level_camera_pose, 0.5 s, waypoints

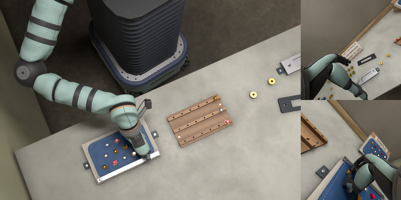R -25 1245 153, 2 100 -5, 40 -6 -91, 3, tips 14 28 90, 15 50 92, 6 38 53. L 424 971 524, 0 100 0, -54 0 84, 81, tips 13 10 103, 18 -89 104, 3 -90 105. Base. Camera 1265, 0 97 25, 100 0 0
R494811288502600495540494409003t500500500i500500500m500500500 L606743381500600500446500584081t500500500i500500500m500500500 B500500500

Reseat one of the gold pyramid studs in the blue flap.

R494811288502600496540495409010t500494501i499505501 L606742381500600500446500584081 B500501500
